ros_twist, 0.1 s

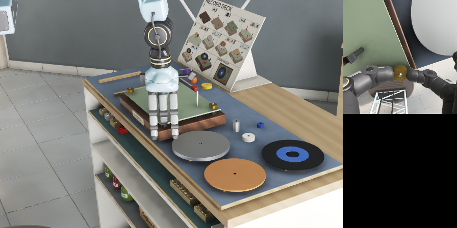R 577 -187 75, 0 0 -100, -18 -98 0, 19, tips 0 -22 157, 30 100 175, 0 20 159, -30 95 176. Base. Camera 291 -1661 795, 19 89 -42, 97 -22 -4

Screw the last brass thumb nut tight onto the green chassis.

twist: {linear: {x: 0.003, y: -0.009, z: 0.000}, angular: {x: 0.00, y: 0.00, z: 0.00}}
gripper: {position: 0.005}
thumb: {thumb_x: 0.000, thumb_y: -0.059, thumb_z: 0.031}
index: {index_x: 0.000, index_y: 0.018, index_z: -0.013}
middle: {middle_x: 0.000, middle_y: 0.067, middle_z: 0.041}
ring: {ring_x: 0.000, ring_y: 0.000, ring_z: 0.000}
cmd_vel: {linear: {x: 0.000, y: 0.000}, angular: {z: 0.00}}
